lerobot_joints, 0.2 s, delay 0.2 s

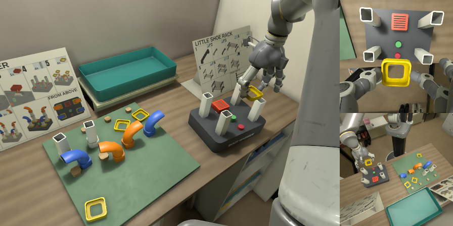R joints -7 27 -15 90 -13 76 20, 634 -36 260, -1 1 -100, 63 -78 -1, 55, tips 0 -41 176, 30 94 176, 0 37 178, -30 94 177. Torso joints 843. Camera -29 191 706, 73 6 -69, 16 -98 8
{"j1.pos": -7.5, "j2.pos": 27.1, "j3.pos": -15.0, "j4.pos": 90.2, "j5.pos": -13.3, "j6.pos": 75.5, "j7.pos": 20.3, "grip.pos": 36, "thumb_x.pos": 0.0, "thumb_y.pos": -41.0, "thumb_z.pos": 175.9, "index_x.pos": 30.3, "index_y.pos": 94.0, "index_z.pos": 175.9, "middle_x.pos": 0.0, "middle_y.pos": 37.3, "middle_z.pos": 177.7, "ring_x.pos": -30.3, "ring_y.pos": 94.3, "ring_z.pos": 176.5, "t1.pos": 842.8}

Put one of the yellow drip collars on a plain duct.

{"j1.pos": -0.6, "j2.pos": 37.7, "j3.pos": -15.0, "j4.pos": 75.2, "j5.pos": -13.0, "j6.pos": 80.8, "j7.pos": 12.8, "grip.pos": 27, "thumb_x.pos": 0.0, "thumb_y.pos": -34.5, "thumb_z.pos": 175.0, "index_x.pos": 30.3, "index_y.pos": 94.0, "index_z.pos": 175.8, "middle_x.pos": 0.0, "middle_y.pos": 27.8, "middle_z.pos": 176.1, "ring_x.pos": -30.3, "ring_y.pos": 94.9, "ring_z.pos": 176.2, "t1.pos": 842.8}
